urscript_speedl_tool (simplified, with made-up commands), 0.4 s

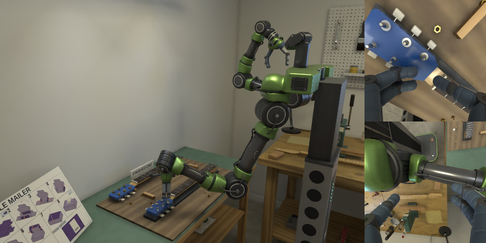R 555 125 1697, 12 98 -13, -81 17 56, 90, tips 0 -54 146, 12 53 147, -12 53 147. L -72 733 1273, 0 100 6, -3 -6 100, 23, tips 0 21 129, 12 -20 131, -12 -20 130. Base. Camera 1672, 0 27 96, 100 -1 0

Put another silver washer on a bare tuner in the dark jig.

right: speedl(in_tool([-0.002, -0.001, 0.000, 0.00, 0.00, 0.00]), a=5)
right: rq_move(73)
right: set_thumb([0.000, 0.000, 0.000])
right: set_index([0.000, 0.000, 0.000])
right: set_middle([0.000, 0.000, 0.000])
left: speedl(in_tool([-0.239, 0.190, 0.034, 0.00, 0.00, -0.07]), a=5)
left: rq_move(207)
left: set_thumb([0.000, 0.000, 0.000])
left: set_index([0.000, 0.000, 0.000])
left: set_middle([0.000, 0.000, 0.000])
set_base([0.000, 0.000, 0.000])
